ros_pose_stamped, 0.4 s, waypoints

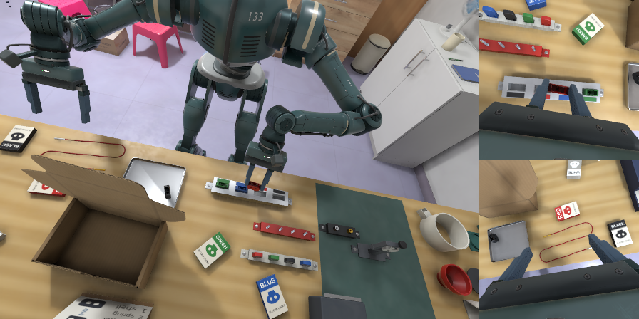R 458 -358 181, 50 4 -87, 7 -100 0, 110. L 469 185 91, 50 -3 -86, -7 -100 0, 39. Base. Camera 776 89 676, -54 5 -84, -19 97 18
right_pose: {position: {x: 0.4584, y: -0.3584, z: 0.1809}, orientation: {x: -0.966, y: -0.032, z: -0.257, w: 0.010}}
right_gripper: {position: 0.1100}
left_pose: {position: {x: 0.4688, y: 0.1849, z: 0.0908}, orientation: {x: 0.965, y: -0.031, z: 0.261, w: 0.009}}
left_gripper: {position: 0.0387}
base: {forward: 0.0000, left: 0.0000, turn_left: 0.000}

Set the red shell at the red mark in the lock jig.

right_pose: {position: {x: 0.4582, y: -0.3581, z: 0.1811}, orientation: {x: -0.966, y: -0.032, z: -0.257, w: 0.010}}
left_pose: {position: {x: 0.4651, y: 0.2173, z: 0.0631}, orientation: {x: 0.964, y: 0.027, z: 0.263, w: -0.007}}
left_gripper: {position: 0.0012}
base: {forward: 0.0000, left: -0.0001, turn_left: 0.000}
